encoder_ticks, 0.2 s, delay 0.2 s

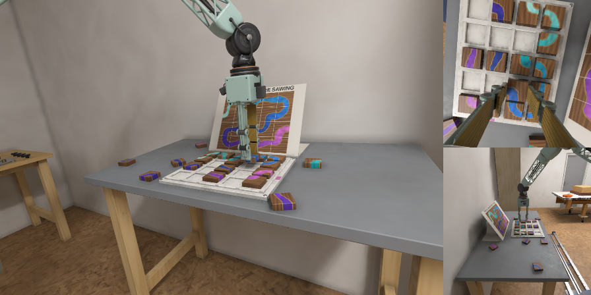R joints 43 52 85 1 43 -134, 685 -601 893, 0 1 -100, 100 1 0, 50. Torso joints 155. Base. Camera 20 -909 1102, 82 51 -25, 50 -86 -11
2534,2642,3017,2056,2541,529,50,155,0,0,2048

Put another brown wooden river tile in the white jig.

2533,2643,3020,2048,2529,536,41,155,0,0,2048
